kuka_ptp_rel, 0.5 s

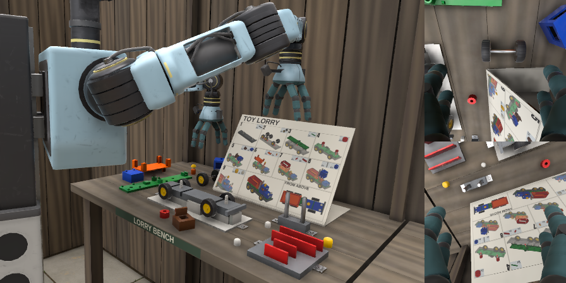R joints 117 14 -105 57 -64 97 132, 562 -94 306, 0 0 -100, 0 100 0, 112, tips 19 -66 131, 19 66 131, -19 66 131, -19 -66 131. L joints 81 49 -74 90 -95 100 56, 521 253 163, -1 -1 -100, 96 28 -1, 112, tips 19 64 131, 19 -64 131, -19 -64 132, -19 64 132. Torso joints 653. Base. Camera -83 -817 389, 49 85 -18, 87 -49 4

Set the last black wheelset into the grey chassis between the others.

R: PTP_REL {A1 0.02, A2 0.05, A3 0.00, A4 0.09, A5 0.00, A6 -0.02, A7 0.04}
L: PTP_REL {A1 -5.15, A2 -0.93, A3 -2.12, A4 -3.25, A5 -3.35, A6 -6.58, A7 -2.18}
